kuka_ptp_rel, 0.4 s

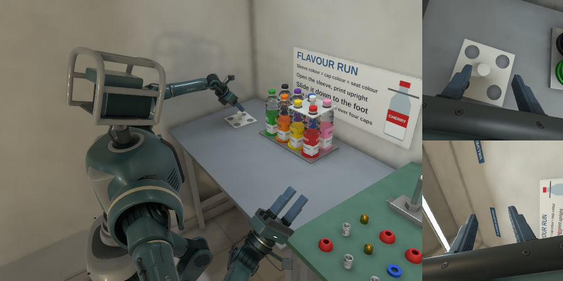R joints 29 84 -62 137 -84 -70 46, 411 -275 256, 75 17 64, 62 14 -77, 50. L joints 92 82 -93 83 -100 57 19, 529 575 92, 55 14 -82, 25 -97 0, 66. Torso joints 267. Base. Camera 140 -775 788, 14 84 -53, 96 -24 -13

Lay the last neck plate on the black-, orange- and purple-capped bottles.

L: PTP_REL {A1 -1.21, A2 -0.47, A3 -0.36, A4 -1.83, A5 0.77, A6 -1.79, A7 -1.26}
L: GRIP(43.6)
